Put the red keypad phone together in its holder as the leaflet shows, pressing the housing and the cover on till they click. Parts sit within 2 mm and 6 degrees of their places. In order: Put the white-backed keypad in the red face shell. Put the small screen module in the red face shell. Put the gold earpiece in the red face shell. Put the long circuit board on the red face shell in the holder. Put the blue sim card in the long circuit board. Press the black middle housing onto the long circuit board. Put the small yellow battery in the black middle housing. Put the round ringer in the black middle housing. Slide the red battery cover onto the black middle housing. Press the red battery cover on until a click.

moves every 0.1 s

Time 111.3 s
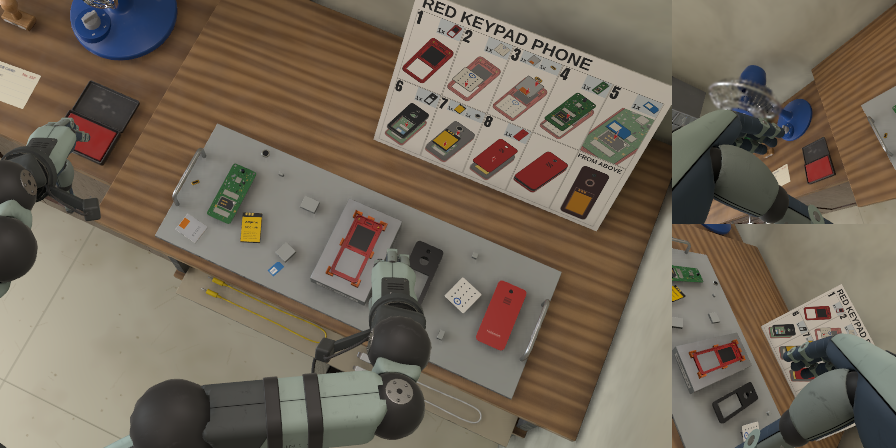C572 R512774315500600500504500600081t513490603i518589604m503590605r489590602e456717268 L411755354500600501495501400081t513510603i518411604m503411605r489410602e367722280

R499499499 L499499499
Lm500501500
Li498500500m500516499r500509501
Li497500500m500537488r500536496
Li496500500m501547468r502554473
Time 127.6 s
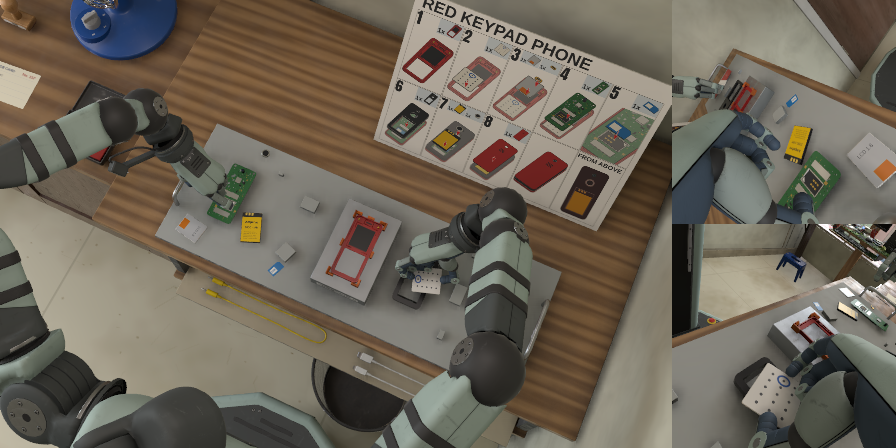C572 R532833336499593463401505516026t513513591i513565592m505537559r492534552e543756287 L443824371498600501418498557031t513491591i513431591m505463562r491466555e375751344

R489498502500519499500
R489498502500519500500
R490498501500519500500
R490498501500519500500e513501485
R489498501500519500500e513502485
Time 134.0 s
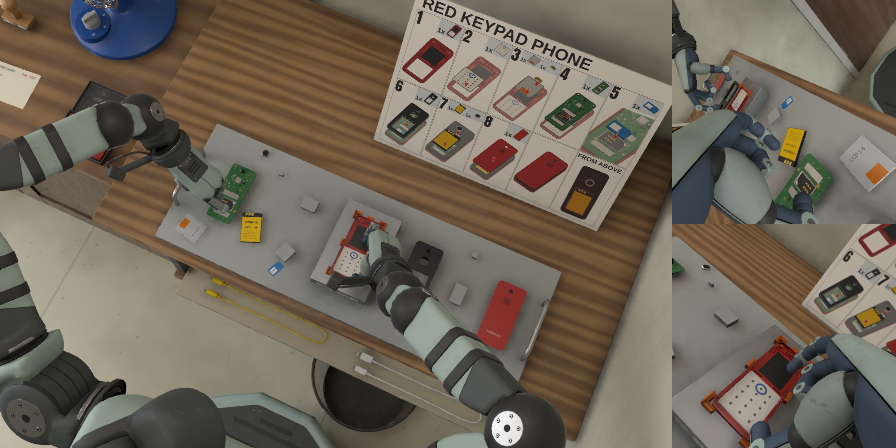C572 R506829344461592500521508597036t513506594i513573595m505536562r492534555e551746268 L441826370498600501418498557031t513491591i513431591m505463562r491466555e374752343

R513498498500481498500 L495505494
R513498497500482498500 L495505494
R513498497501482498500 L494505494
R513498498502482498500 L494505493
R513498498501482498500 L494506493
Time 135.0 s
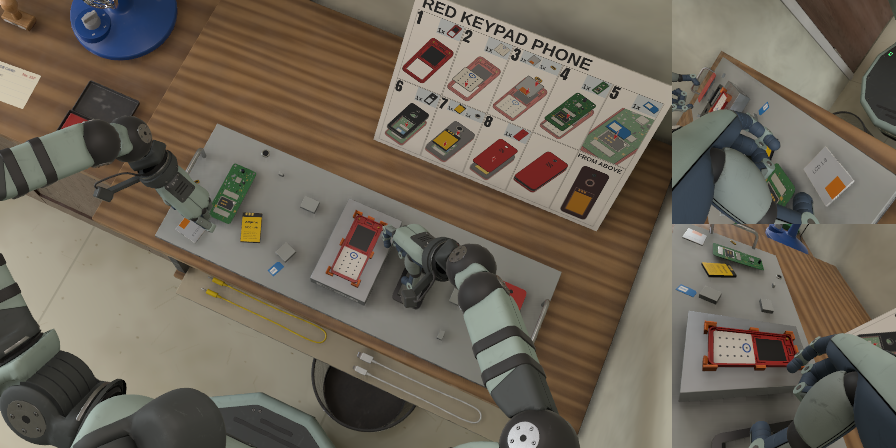C572 R520827342475595483455505589036t513506594i513573595m505536562r492534555e555750264 L435833364498600501418498557031t513491591i513431591m505463562r491466555e367754342

R512498498502482499500 L496506496
R513498497502482499500 L497506496
R512497497502482499500 L497506496
R512498497502482499500 L498505497
R512497497502482499500 L498505498
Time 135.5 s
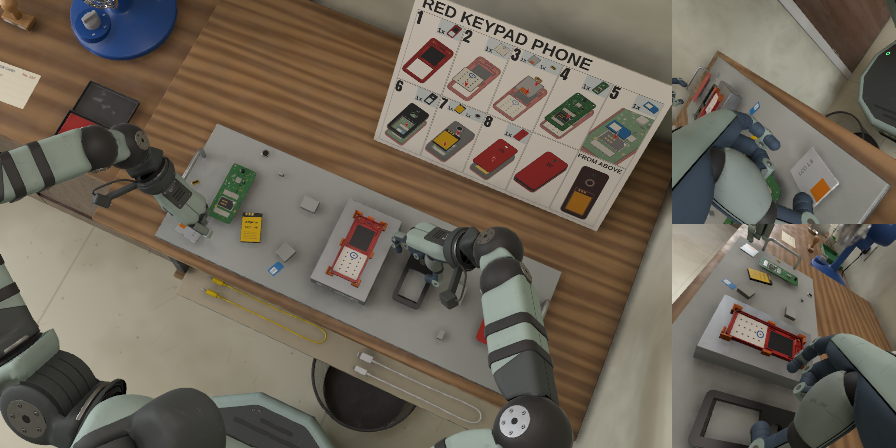C572 R527826341483596479428502569036t513506594i513573595m505536562r492534555e554751268 L434836363498600501418498557031t513491591i513431591m505463562r491466555e366756342

R513498497502482499500 L499505499
R513497497502482499500 L499505499
R512498497502483499500 L500504499
R510499497502485500500 L500503499
R507506497501489500500 L500502499
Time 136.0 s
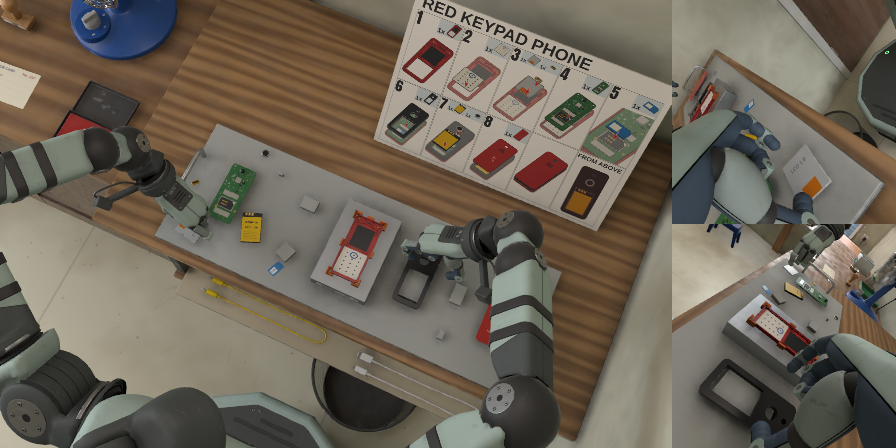C572 R534826340491597479410501544036t513506594i513573595m505536562r492534555e551751274 L434838363498600501418498557031t513491591i513431591m505463562r491466555e366757342

R504511498501494500500 L500501499
R501509499 L500501499
hold
R500500499
hold
hold
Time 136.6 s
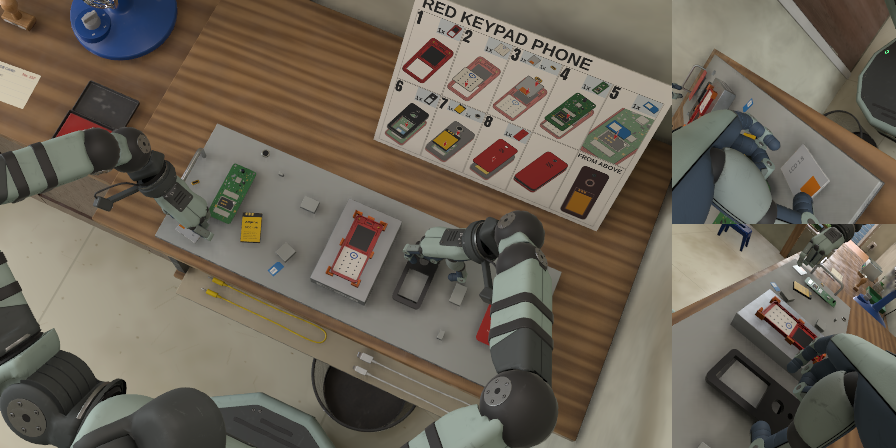C572 R534829340491597479409501541036t513506594i513573595m505536562r492534555e551753276 L434839363498600501418498557031t513491591i513431591m505463562r491466555e366757342

L500504499
L500508499
L499510499
L499510499
L500506499
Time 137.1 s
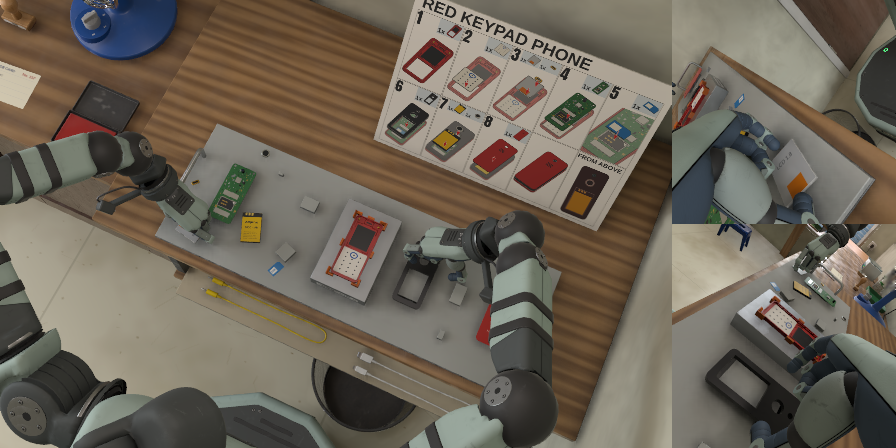C572 R534829340491597479409501541036t513506594i513573595m505536562r492534555e551753276 L434844363498600501418498557031t513491591i513431591m505463562r491466555e367759344

hold
hold
Lt500496500i500503501
Lt500495500i500505501
hold
Lt501495499i501505500
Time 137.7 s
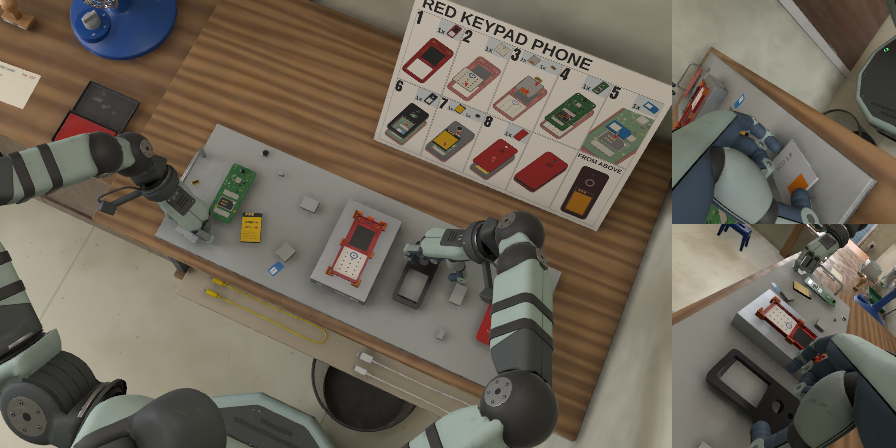C572 R535829339491597479409501541036t513506594i513573595m505536562r492534555e551753276 L434843363498600501418498557026t513487591i513434591m505463562r491466555e367759344

R499499499 Li501505500
Lt500501500i500501500
Lt499499500i500503500m500500499r500500499
Lt499497500i500504499m500500497r501500497
Lt500497499i501505499
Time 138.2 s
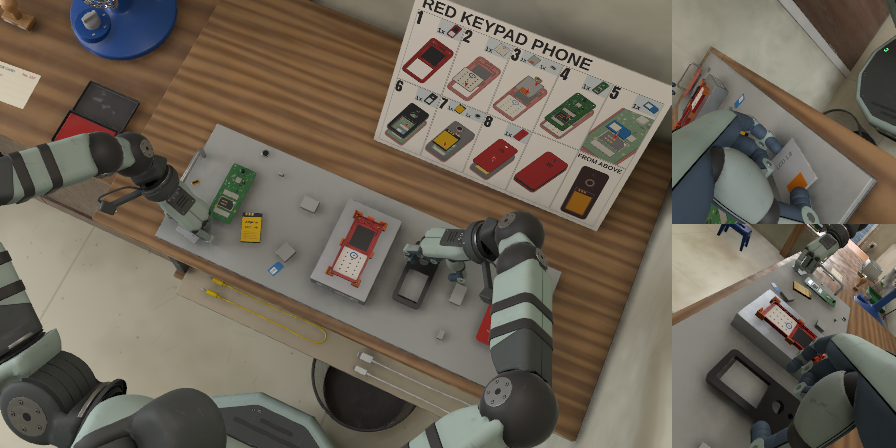C572 R534829339491597479409501541036t513506594i513573595m505536562r492534555e551753276 L434843363498600501418498557025t513486591i513435591m505463561r491466554e367759344

Lm500500497
Lm500500497r500500498
Lt500496499r500500498
Lm500500497r500500498
L500492499501499500500
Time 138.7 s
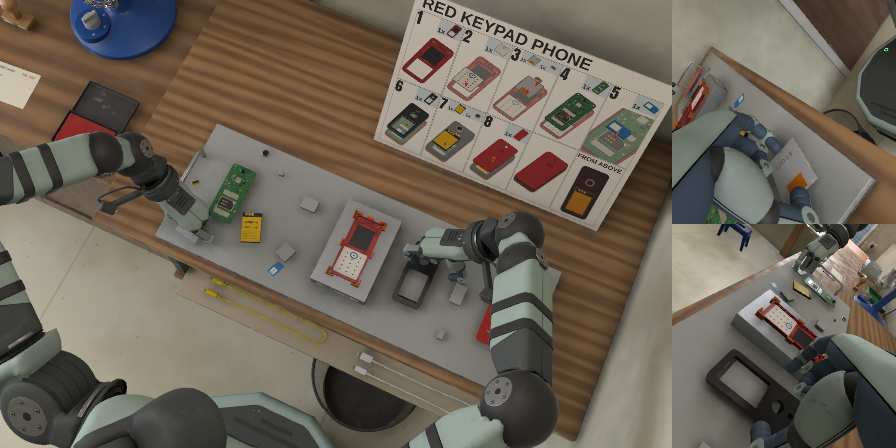C572 R534829339491597479409501541036t513506594i513573595m505536562r492534555e551753275 L434843363498600501418498557025t513486591i514435591m505463557r492466551e367759344

L503476499501498500500m500500498r500499498
L511470498500493500500
L520479497500487500500e499499499
L526490497500483500500
L527496498500481500500m500499499r499499499
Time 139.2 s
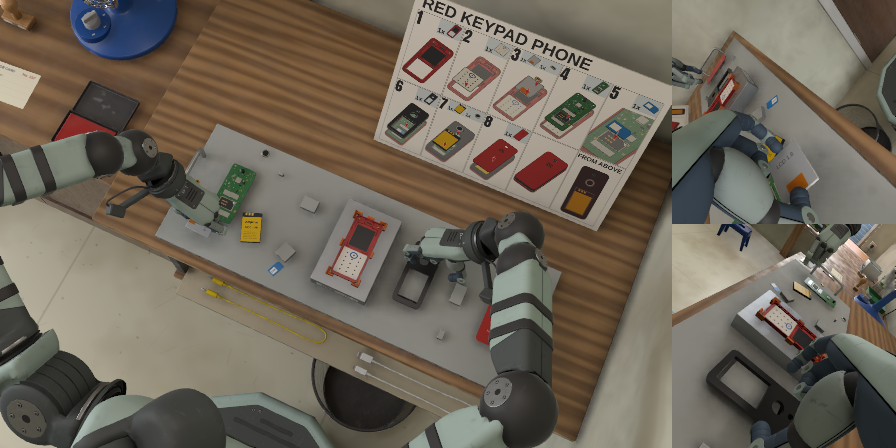C572 R534829339491597479409501541036t513506594i513573595m505536562r492534555e551753275 L441834362498600501409497541025t513486591i514435591m505463555r492465549e366756342

L528497497500481500500
L527497496500481500500
L528497496500481500500
L527498497500481500500
L527498497501481500500
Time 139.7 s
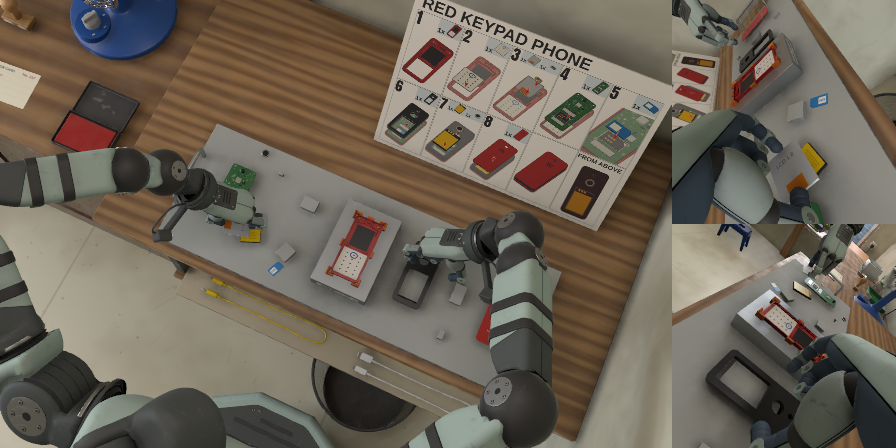C572 R534829339491597479409501541036t513506594i513573595m505536562r492534555e551753276 L457833361497600500400497507025t513486591i514435591m505462554r491465548e373755345

L527498497501482500500
L527498496500482500500
L527498497500481500500
L527497497501481499500
L527497497501481499500e532495503
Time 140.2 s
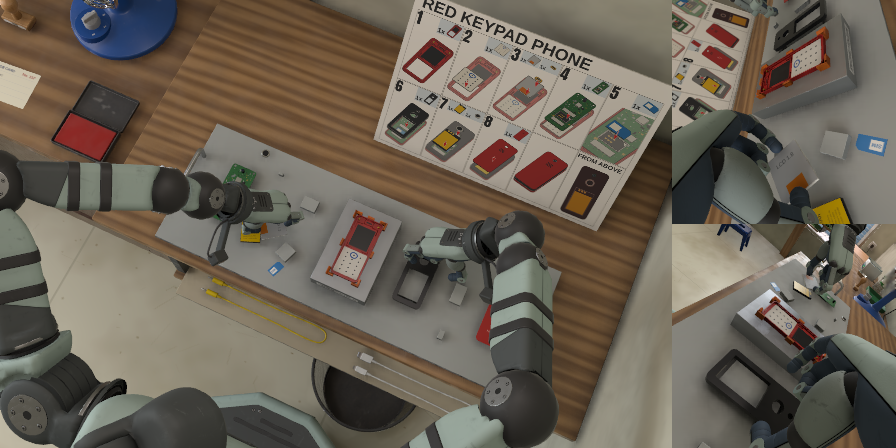C572 R534829339491597479409501541036t513506594i513573595m505536562r492534555e551753275 L472832359497600499404497472025t513486591i514435591m505462554r491465548e387751347

L526497497500481500500e534496502
L526498497500481500500e539494499
L527498497500481500500
L527497497500482500500
L527497497501481500500
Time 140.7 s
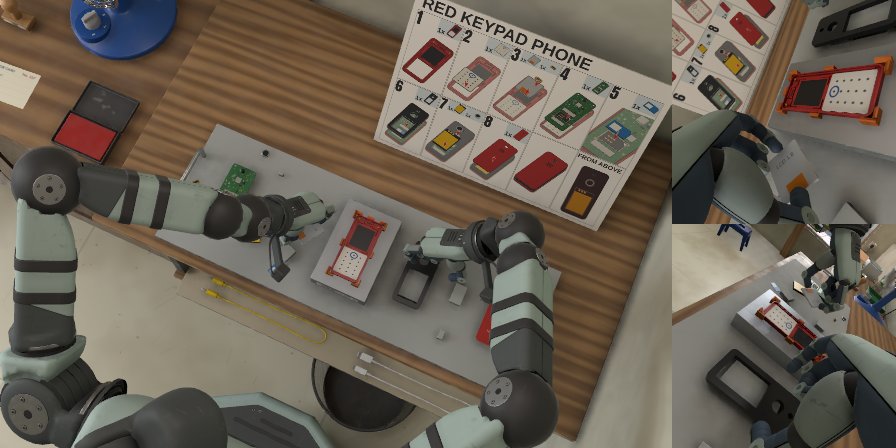C572 R535829339491597479409501541036t513506594i513573595m505536562r492534555e551753275 L487831358498600498419497441025t513486591i514435591m505462554r491465548e407747345

L527497497501481500500t501496499i500504499
L527498497500481500500
L526498497500481500500
L525498497501482500500
L524498498501483500500
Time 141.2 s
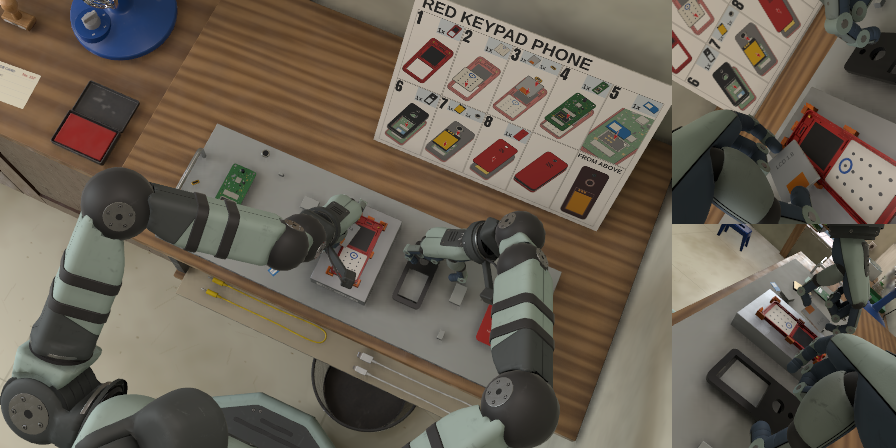C572 R535829339491597479409501541036t513506594i513573595m505536562r492534555e551753275 L501830356498600498445497417025t514486591i513435591m505462554r491465548e430746337

L519502498500486500500
L512509498500491500500
L505510499501495499500
L500506500
hold
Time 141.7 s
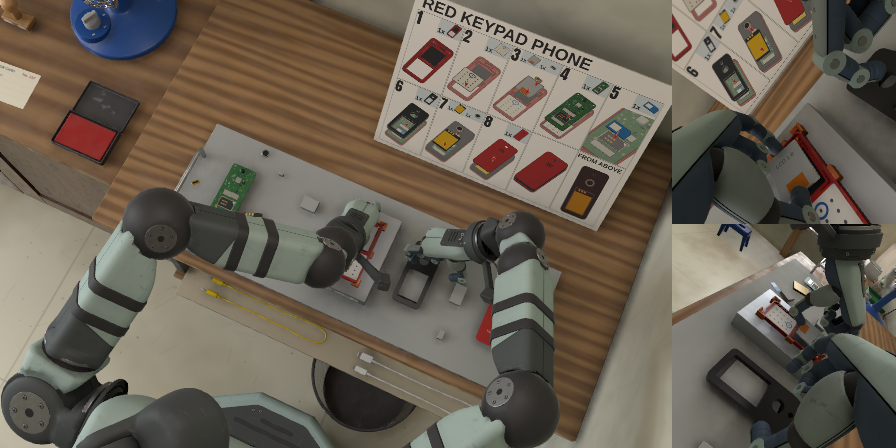C572 R535829339491597479409501541036t513506594i513573595m505536562r492534555e550753275 L508833356499600498458498409025t514486590i513435591m505462554r491465548e440750333

hold
L499499499
L499499499499500499500
L499499499498500496500
L498500499498500494500
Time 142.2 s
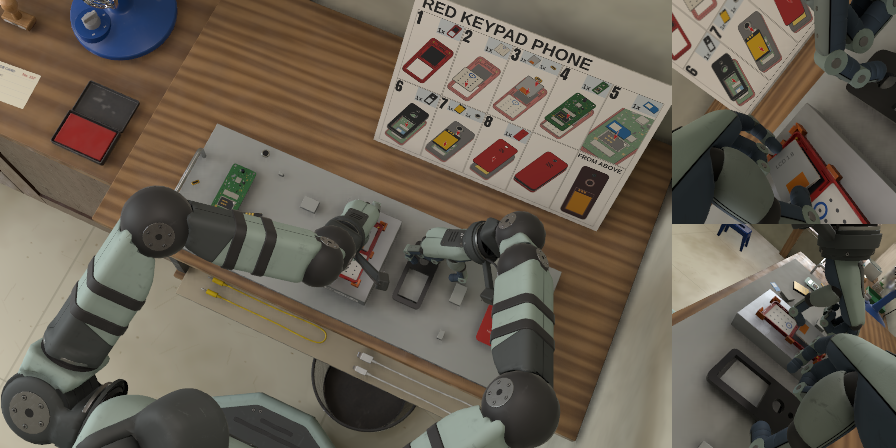C572 R535829339491597479409500541036t513506594i513573595m505536562r492534555e550753275 L508833356501600497458497409025t514486590i513435591m505462554r491465548e439750334

L497501499498500494500
L498501499498501494500
L498501499498501493500
L498502499498500493500
L498504499499500495500
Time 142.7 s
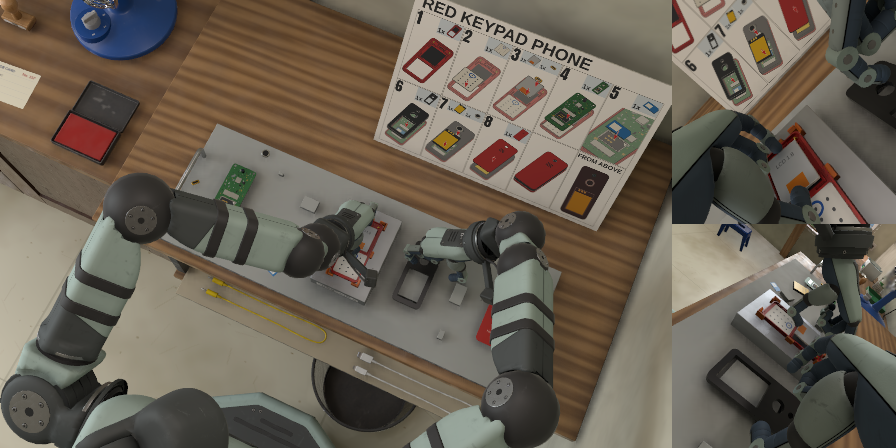C572 R535829339491597479409501541036t513506594i513573595m505536562r492534555e551753275 L508834355513599493457499409025t514486590i513435591m505462554r491465548e433751339

L499504499499500497500
hold
L499500499500500499500
hold
hold
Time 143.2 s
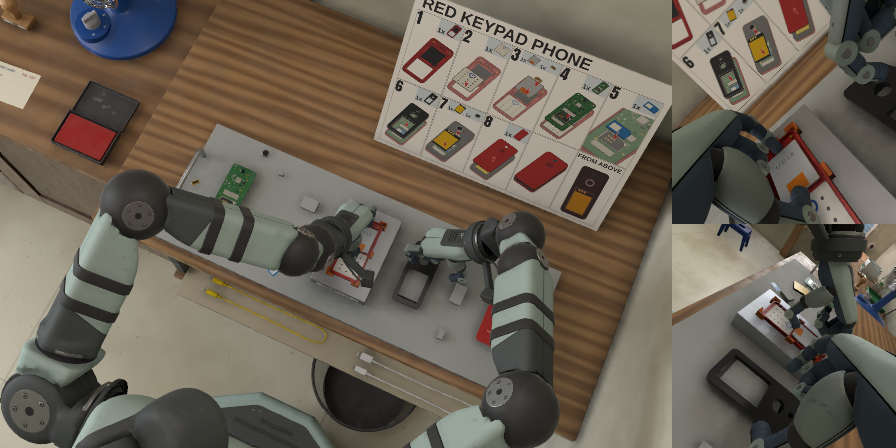C572 R535829339491597479409501541036t513506594i513573595m505536562r492534555e551753275 L508835355516598492457500410025t514486590i513435591m505462554r491465548e432752340

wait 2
L498500500
L498501500500501500500t500497499
Lt500499500i500501500e499505503
Lt500501500i500499500
hold
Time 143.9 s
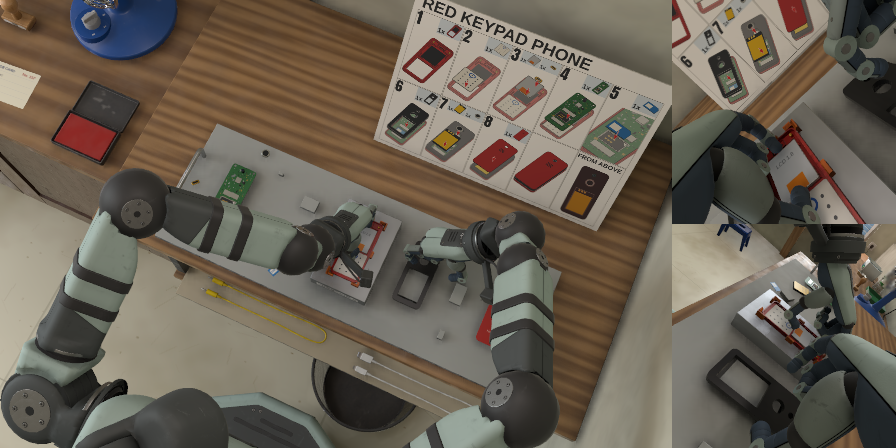C572 R535829339491597479409501541036t513506594i513573595m505536562r492534555e550753275 L508836355516598492457499410025t514486591i513435591m505462554r491465548e432753340

Lt500502500i500498500
Lt499502500i500498500m500501503r500501503
L499499499t499502500m500500505r500501504
Lm500500505r500501505
L499498499i500499500m500500505r501501504
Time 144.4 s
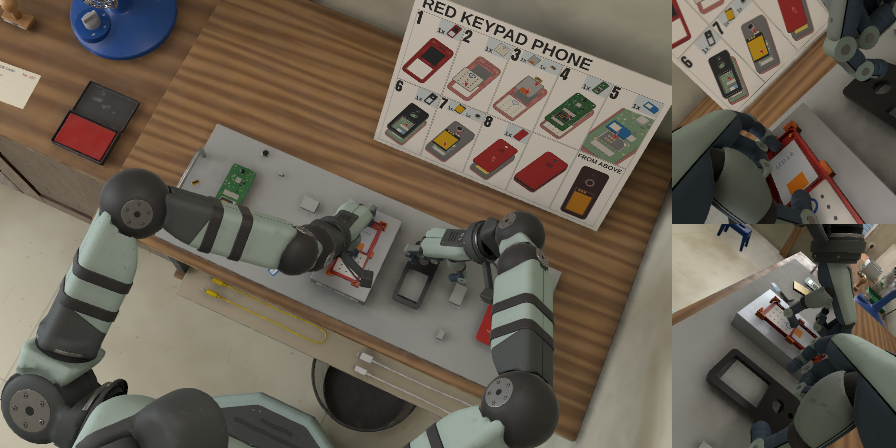C572 R535829339491597479409501541036t513506594i513573595m505536562r492534555e550753275 L508836355516598492457500410029t513489591i513433591m505463559r491466552e432753340

L499491500r501501503
L499486500
L498489499m500500501r500500501
L498495499
hold
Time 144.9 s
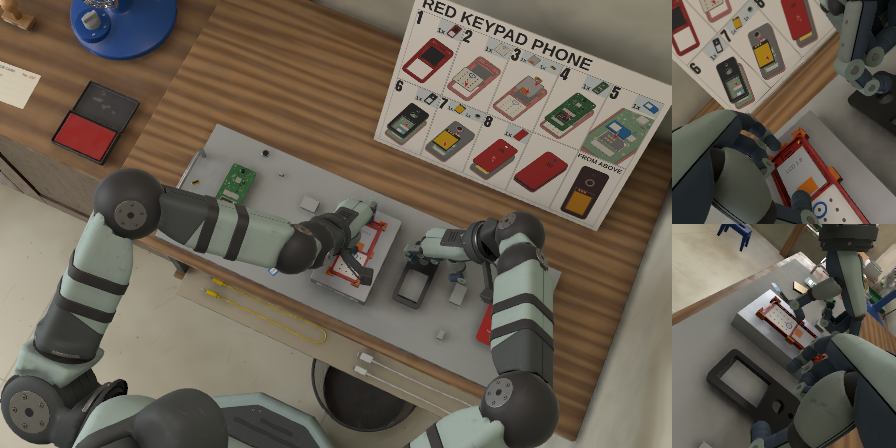C572 R535829339491597479409501541036t513506594i513573595m505536562r492534555e551753275 L508832355516598492457500410029t513489591i513432591m505463562r492467555e431750340

hold
hold
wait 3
L494499501500505500500t500497500i500503500
L490499503500511500500t501493500i501507500
L487499504500515499500t501490500i501510500
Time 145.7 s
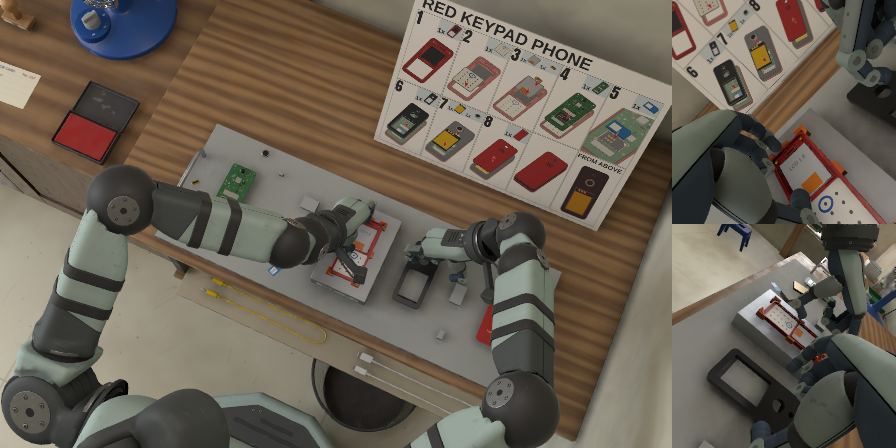C572 R535829339491597479409500541036t513506594i513573595m505536562r492534555e550753275 L506831356515598491450499414025t513487591i513435591m505463562r492466555e427750341

L486499505499516499500t501494500i500502500
L485499505499518500500t500491498i501509497m500500498r500500499
L485500505500519500500t500504500i500502500m500500501r500500501
L485499505500519499500t500502500i500503501m500500501
L485499505499518499500t501501501r500500501
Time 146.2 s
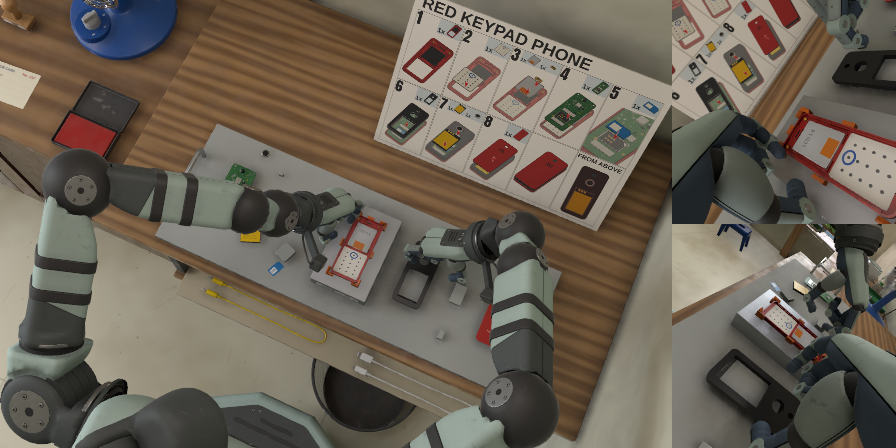C572 R535829339491597479409501541036t513506594i513573595m505536562r492534555e551753275 L499831359512598486424500435016t514481590i514443591m505463562r492467556e412752347

L485500505499518500500
L486499505499519500500t500497499i501504498e480509507
L485499504499519500500t501488495i503513494m500500498r500500498
L485499505500519499500t500498499i500502499m500501500r500500499
L485500505500519499500t500501501i499496502
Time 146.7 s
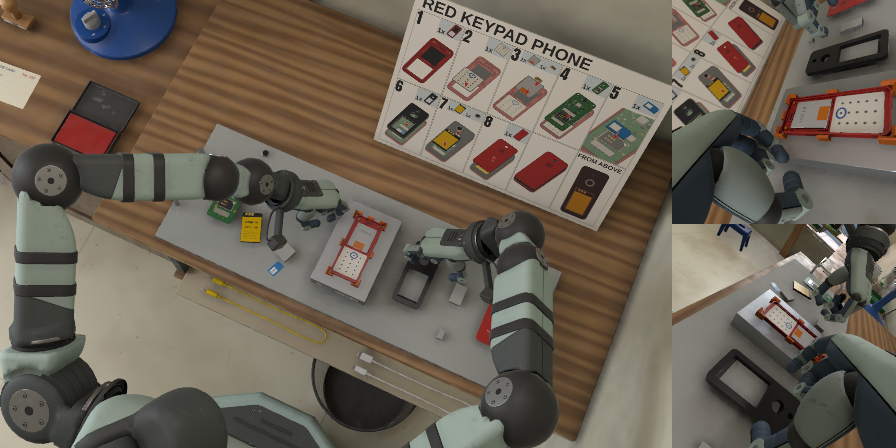C572 R535829339491597479409501541036t513506594i513573595m505536562r492534555e551753275 L491831362506598482406499465003t515473588i516451588m505463561r492466555e401755350

L485500505499518500500m500500501r500500501
L486499504499518500500
L486499505500519500500
L486499505500519500500
L486499504499518500500
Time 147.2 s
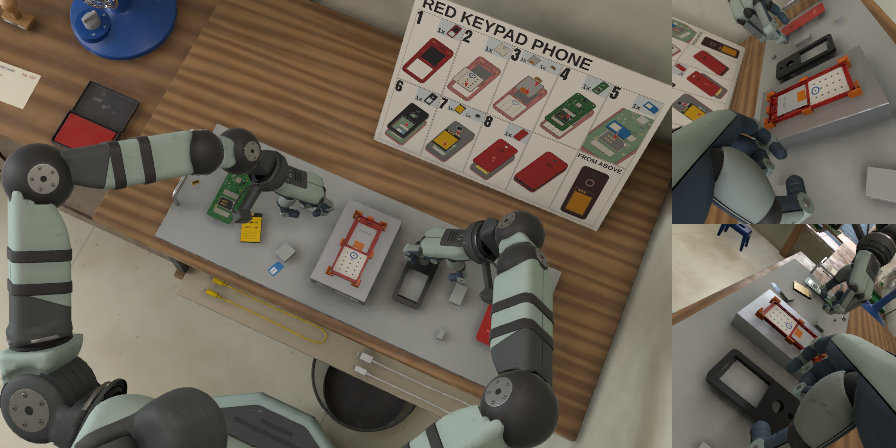C572 R535829339491597479409501541036t513506594i513573595m505536562r492534555e551753275 L483831365499598480400499499011t514477590i515444592m505463562r492466555e398757351

L485499504499519500500
L485500505499519500500
L486500504500518500500
L486500504500518500500
L486499505500518500500
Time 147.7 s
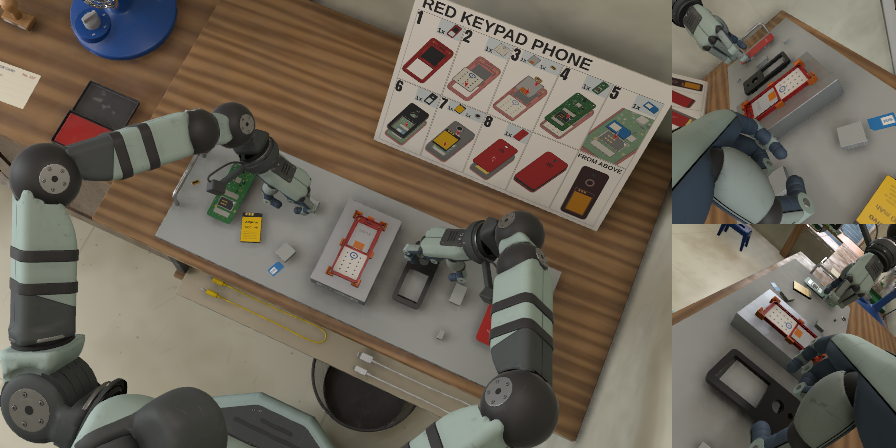C572 R534829339491597479409501541036t513506594i513573595m505536562r492534555e551753275 L475832368492598481406499533011t514477590i515444592m505463562r492466556e401757351

L486499504499518500500
L486499504499519500500
L485499504500519501500
L485499504500518501500
L485499504500519500500
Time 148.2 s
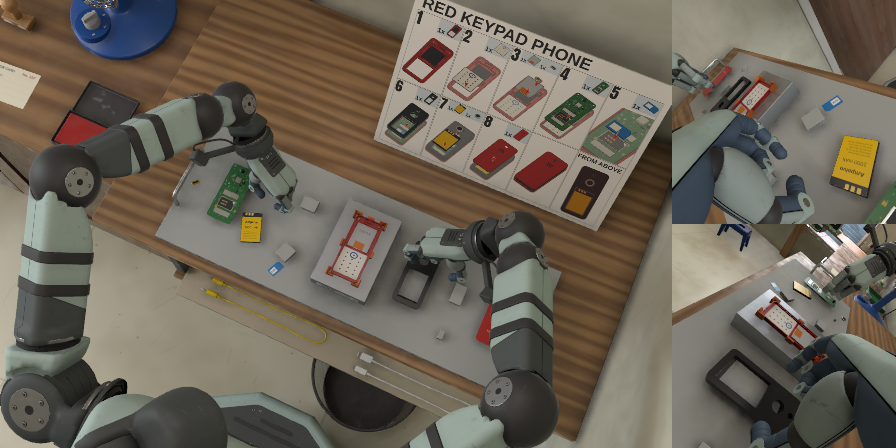C572 R535829339491597479409501541036t513506594i513573595m505536562r492534555e551753275 L468831371486598484423499563011t514477590i515444592m505463562r492466556e408757350

L486500504500519500500
L486500504500518501500
L485500504499518501500
L485499503499519500500
L485499503500519500500
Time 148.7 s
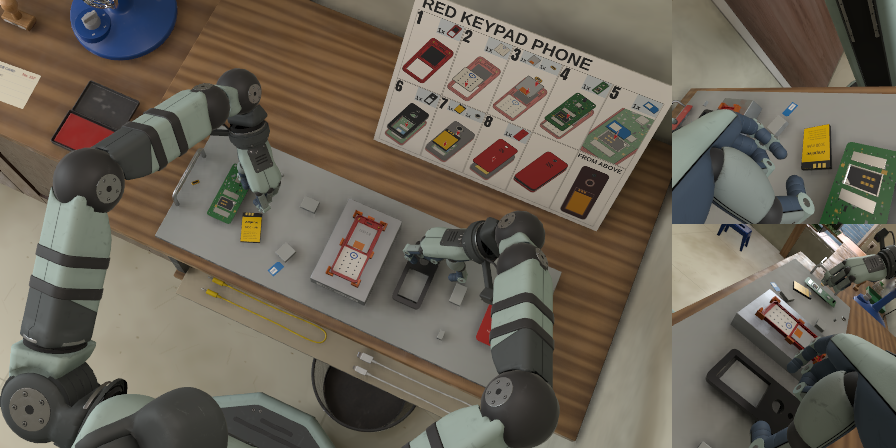C572 R535829339491597479409501541036t513506594i513573595m505536562r492534555e551753275 L460831374481597489450499586011t514477590i515444592m505463562r492466556e415757349

L485500504500519501500
L485500504500518501500
L485500503500518500500
L485499504500519500500
L485499504500519501500
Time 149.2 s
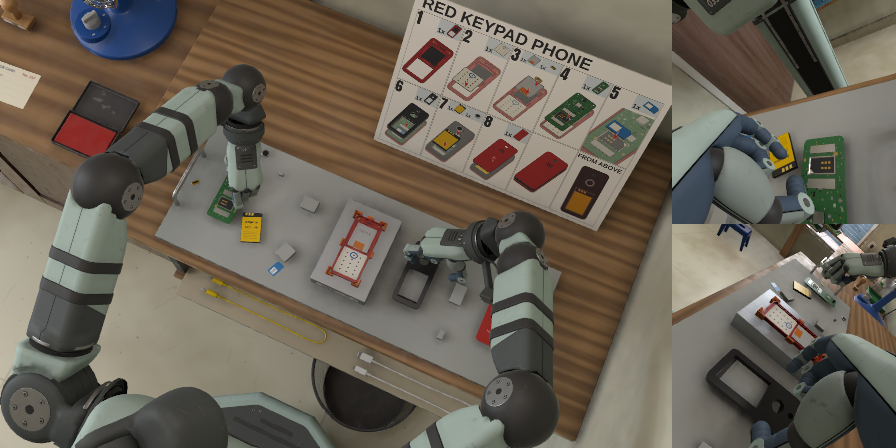C572 R535829339491597479409501541036t513506594i513573595m505536562r492534555e551753275 L452831376477597497482499598011t514477590i515444592m505463562r492466556e422757347

L485499503500518501500
L485499503500518500500
L485500503500519500500
L485500504500518500500e515498493
L486503504500517500500e515499492
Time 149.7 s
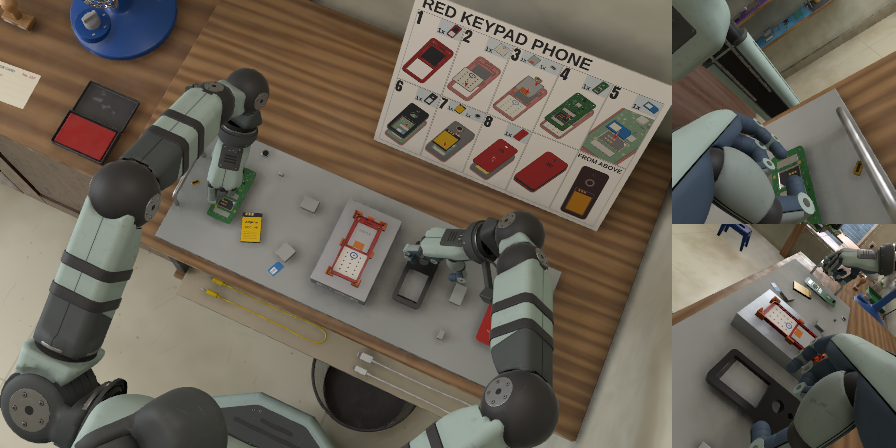C572 R534829339491597479409501541036t513506594i513573595m505536562r492534555e551753275 L445832379477597505517499599011t514477590i515444592m505463562r492466556e428756344

L487508503501516500500e514503495
L491515501501510501500e511509499
L496518500500504501500
L498512499500501500500
L499505499
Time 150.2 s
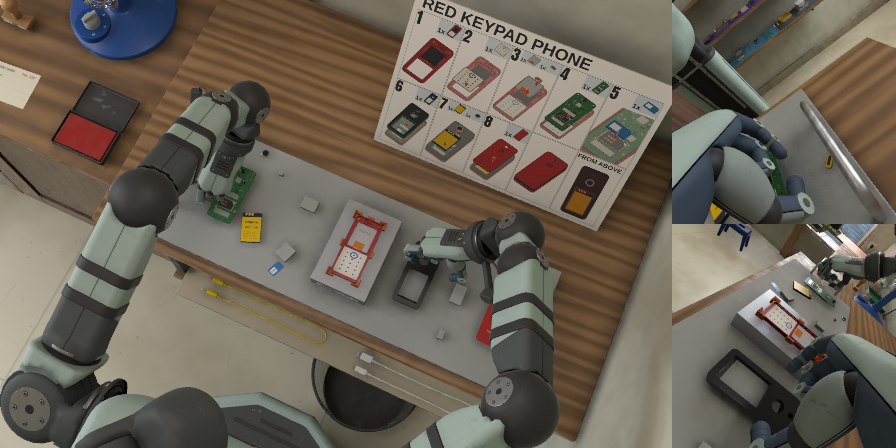C572 R535829340491597479409501541036t513506594i513573595m505536562r492534555e551753275 L441838381477597509532499595011t514477590i515444592m505463562r492466556e433758343

hold
hold
hold
hold
L493502501
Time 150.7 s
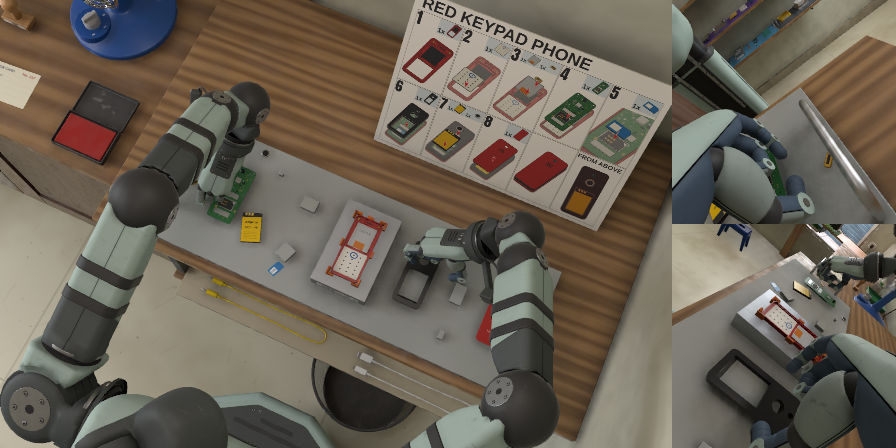C572 R535829339491597479409501541036t513506594i513573595m505536562r492534555e551753275 L441839381477597509532499595011t514477590i515444592m505463562r492466556e433758343

L487506503
L485509503
L486509503
L489508502
L493507500
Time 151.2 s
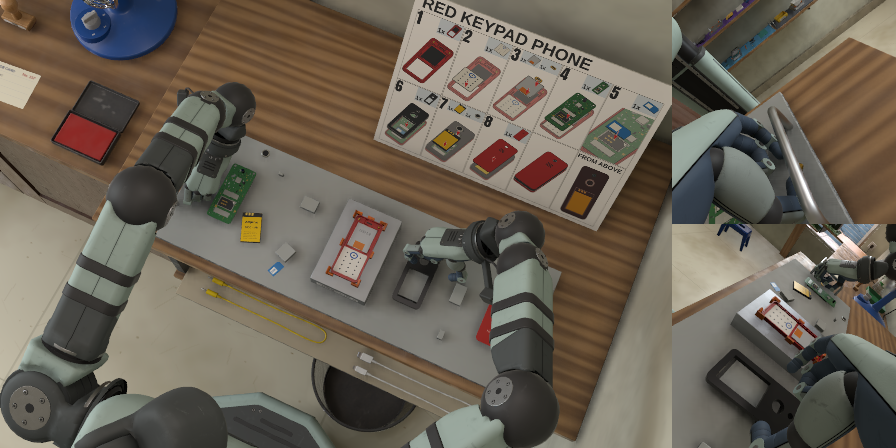C572 R535829339491597479409501541036t513506594i513573595m505536562r492534555e551753275 L435843383477597509532499595011t514477590i515444592m505463562r492466556e432760344

L497504500
hold
L499501499
Lt500499500i500502500
Lt500495500i500505500
hold
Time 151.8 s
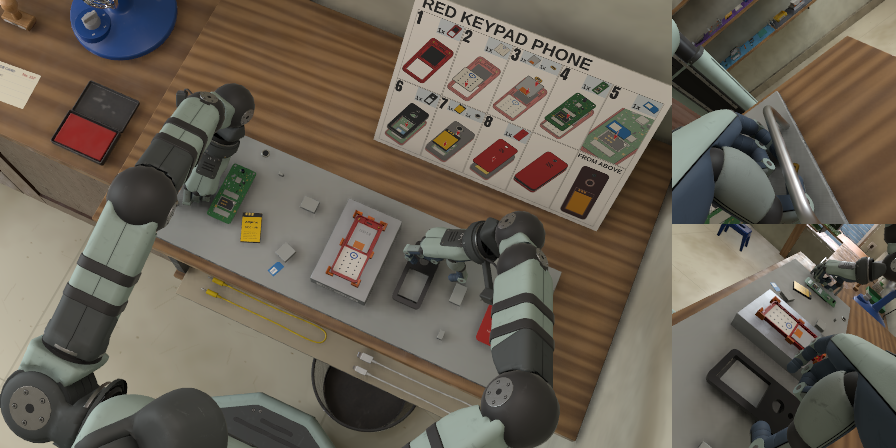C572 R535829339491597479409501541036t513506594i513573595m505536562r492534555e551753275 L435844383477597509532499595008t515475590i515446591m505463562r492466556e432761345

Li500505500
Li501505500
hold
Lt500498500i501505500
Lt500498500i500505500
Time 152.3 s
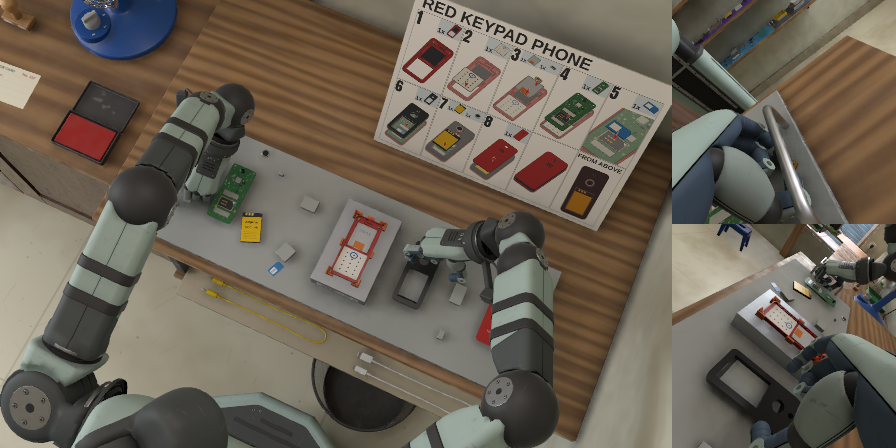C572 R535829339491597479409501541036t513506594i513573595m505536562r492534555e551753275 L435844383478597509532499595002t515472590i516453591m505463562r492466556e432761345

Lt500497500
Lt500497500i500504500
Lt500496501
Lt500501500i500501500
Lt500498499i500502498m500500499r500500499
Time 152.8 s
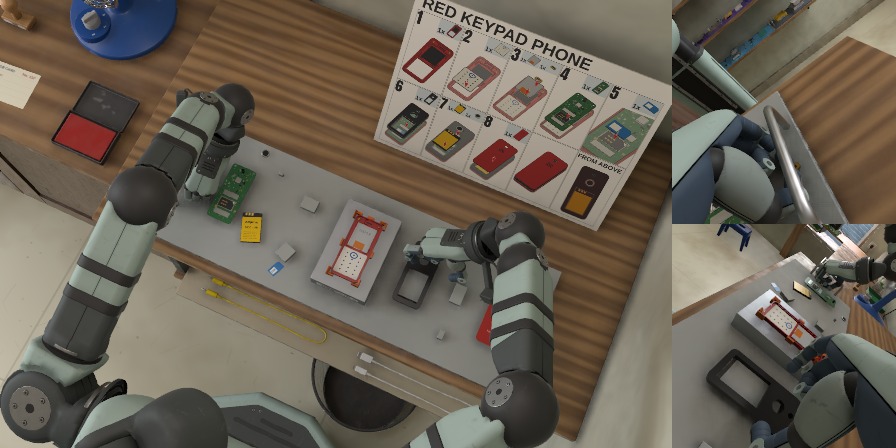C572 R535829339491597479409501541036t513506594i513573595m505536562r492534555e551753275 L435844383477597509532499595000t515471590i516455592m505463562r492466555e432761344

Lt500497498i501504497m500500497r500500497
Lt500496498i501504498
Lm500500497
Lm500500497r500500498
Lr500500498
hold
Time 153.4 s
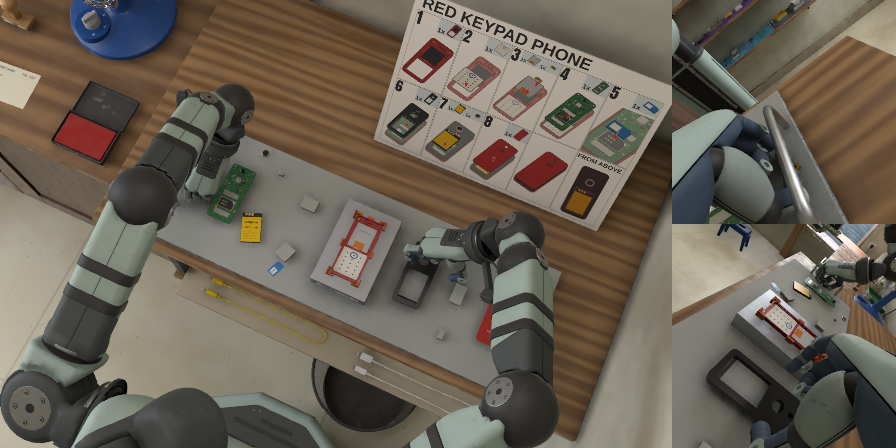C572 R535829339491597479409501541036t513506594i513573595m505536562r492534555e551753275 L435844383477597509532499595000t515471590i516456591m505463557r492466551e432761345

Lm500500497r500500498
hold
L499498499
L503489498m500499499r500499499
L509479496i500503499
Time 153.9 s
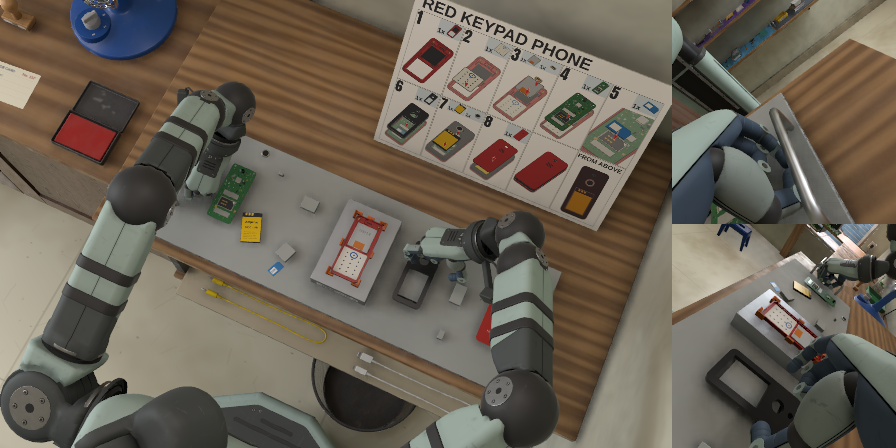C572 R535829340491597479409501541036t513506594i513573595m505536562r492534555e551753275 L436841382478597509532499595000t514471590i516456592m505463554r492466549e432760344

L515471494500498500500t501498499i500502499m500500501
L518470493500495500500r500499501
L517480494500489500500m500500502
L515491496500484500500m500500502r500500501
L514498496500482500500
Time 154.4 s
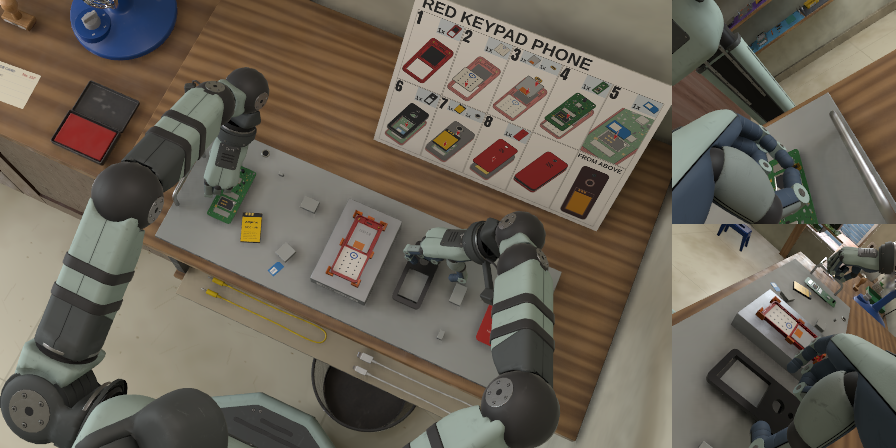C572 R535829339491597479409501541036t513506594i513573595m505536562r492534555e551753275 L445831380476597505515498599000t515471590i516456592m505463556r492465550e428755344

L514500496500481500500
L514499496500481500500
L514499496500481500500
L514500496500481500500
L514500496500481500500
